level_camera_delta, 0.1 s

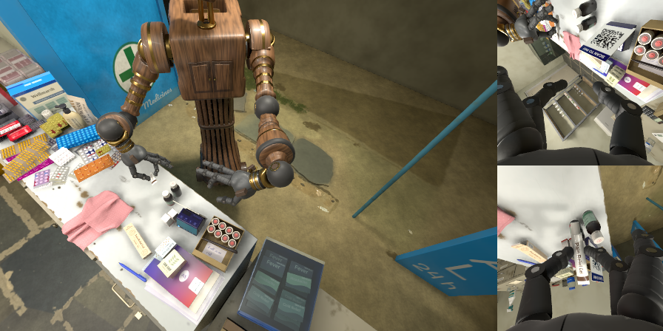R -358 822 451, 39 88 -27, 80 -18 57, 14, tips 0 -19 145, 23 82 143, 0 13 146, -23 82 143. L -72 681 313, -82 58 1, 49 70 -51, 40, tips 0 29 145, 23 -102 129, 0 -28 146, -23 -102 129. Camera 978, 4 85 53, 100 -5 0

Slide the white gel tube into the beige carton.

R543468467482483498487t500505499i500497501m500492497r500497501 L500500500500500500501t500500499i500500500m500500500r500500500
